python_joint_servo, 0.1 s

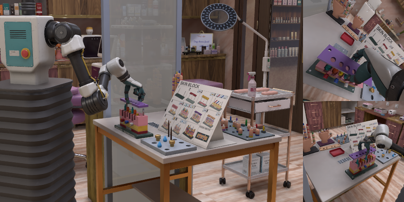R joints -7 23 127 -7 -94 50, 365 -372 169, 1 -2 -100, 72 -69 2, 51, tips 14 13 124, 24 79 125, 7 79 125, -10 43 56, -22 42 51. Torso joints 438. Base. Camera -1681 -1109 588, 94 29 -19, 30 -95 0
arm.servo_j([-0.129, 0.404, 2.209, -0.114, -1.632, 0.880])
arm.gripper.move(0.051)
arm.move_thumb(0.014, 0.013, 0.124)
arm.move_index(0.024, 0.079, 0.125)
arm.move_middle(0.007, 0.079, 0.125)
arm.move_ring(-0.010, 0.043, 0.056)
arm.move_little(-0.022, 0.042, 0.051)
torso.move(0.438)
base.move(0.000, 0.000, 0.000)

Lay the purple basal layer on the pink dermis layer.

arm.servo_j([-0.172, 0.421, 2.242, -0.104, -1.624, 0.897])
arm.gripper.move(0.036)
arm.move_thumb(0.015, 0.031, 0.121)
arm.move_index(0.023, 0.070, 0.124)
arm.move_middle(0.006, 0.069, 0.123)
arm.move_little(-0.021, 0.041, 0.052)
